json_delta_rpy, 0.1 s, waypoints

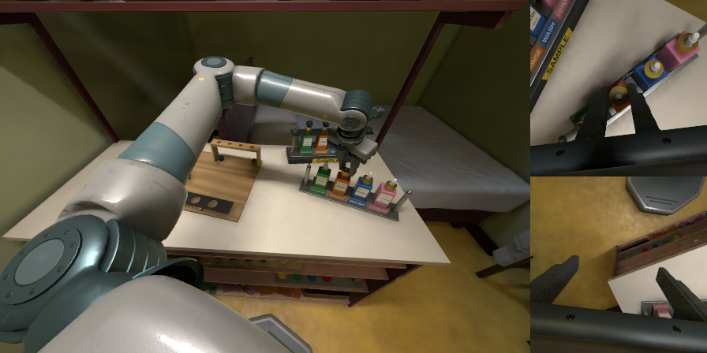R 438 -284 258, 0 0 -100, 0 100 0, 128. L 666 64 141, 38 -13 -91, -34 -94 0, 31. Base. Head 34 44. Camera 124 45 554, 59 40 -70, 56 -83 0

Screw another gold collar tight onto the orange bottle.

{"right": {"position": {"x": 0.2, "y": -0.1, "z": -0.1}, "rotation": {"roll": 0.0, "pitch": -0.1, "yaw": 0.0}}, "left": {"position": {"x": -0.5, "y": 0.2, "z": -3.3}, "grip": 0.00}, "base": {"forward": -0.3, "left": 0.0, "turn_left": 0.0}, "head": {"pan": -0.7, "tilt": -0.1}}
